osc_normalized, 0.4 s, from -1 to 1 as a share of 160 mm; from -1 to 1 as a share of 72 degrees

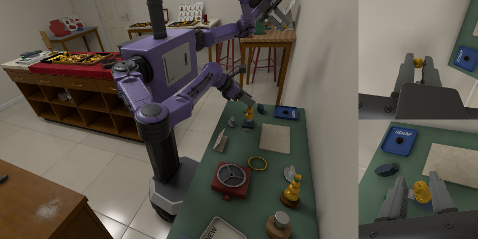R 451 44 137, 60 45 -66, 60 -80 0, 34. L 509 180 399, 78 -11 -62, -62 -21 -75, 16. Base. Camera 662 -667 578, -53 61 -58, 81 58 -13

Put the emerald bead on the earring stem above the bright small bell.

[-0.179, 0.251, -0.131, -0.002, 0.005, 0.082, 0.36, 0.000, 0.000, 0.000, 0.000, 0.000, 0.000, 0.74, 0.000, 0.000, 0.000]
